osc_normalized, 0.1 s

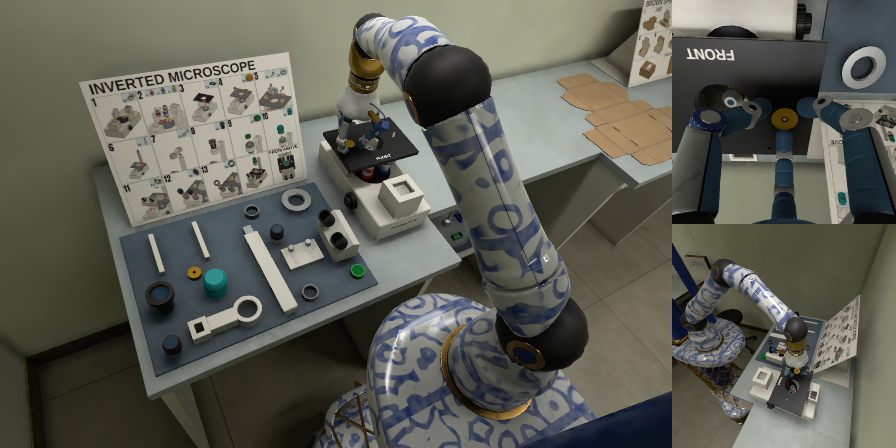R 600 -15 149, 1 0 -100, 46 89 0, 29, tips 0 -22 147, 19 11 147, -20 12 147. Base. Camera 11 409 754, 50 -37 -78, -44 -89 14

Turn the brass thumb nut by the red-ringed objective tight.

[0.000, 0.000, 0.000, 0.000, 0.000, 0.000, 0.71, 0.000, -0.013, 0.000, 0.015, 0.007, 0.001, -0.015, 0.010, 0.001, 0.000, 0.000, 0.000]
